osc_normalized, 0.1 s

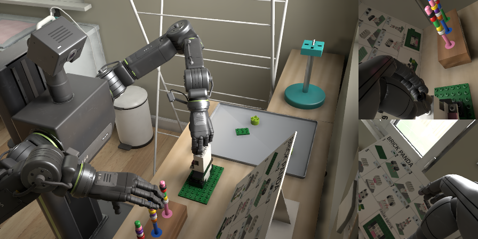R 470 -281 286, 31 14 -94, 85 40 34, 81, tips 13 -10 103, 18 89 104, 3 90 105, -11 90 102, -24 88 86. L 465 44 150, -4 -2 -100, -47 88 0, 8, tips 12 -27 105, 20 -47 105, 6 -48 104, -8 -36 47, -18 -35 43. Base. Camera 771 -652 854, -36 70 -61, 91 40 -8

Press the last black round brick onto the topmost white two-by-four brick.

[0.000, 0.000, 0.000, 0.000, 0.000, 0.000, -1.00, 0.000, 0.000, 0.000, 0.000, 0.000, 0.000, 0.000, 0.000, 0.000, 0.000, 0.000, 0.000, 0.000, 0.000, 0.000, 0.001, 0.000, -0.012, 0.000, 0.000, 0.000, 1.00, -0.001, -0.007, -0.006, 0.000, 0.000, 0.000, 0.000, 0.000, 0.000, 0.000, 0.000, 0.000, 0.000, 0.000, 0.000, 0.000, 0.000, 0.000]
